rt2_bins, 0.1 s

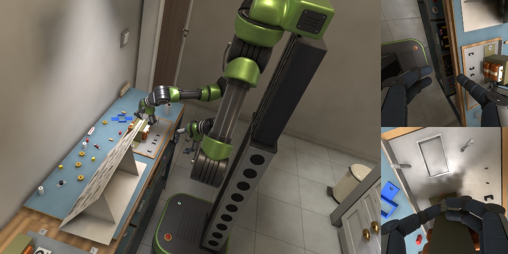R 457 -59 58, 0 -1 -100, -98 18 0, 7, tips 0 -15 129, 12 10 130, -12 8 131. L 219 100 143, 35 0 -94, 90 -27 33, 43, tips 0 30 145, 12 -30 147, -12 -30 147. Base. Camera 135 1051 1021, 6 -78 -62, -95 -23 21

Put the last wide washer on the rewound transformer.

0 128 128 128 128 128 128 255 128 128 128 128 128 128 128 128 128 128 128 128 128 128 128 168 128 128 128 128 128 128 128 128 128 128 128 128
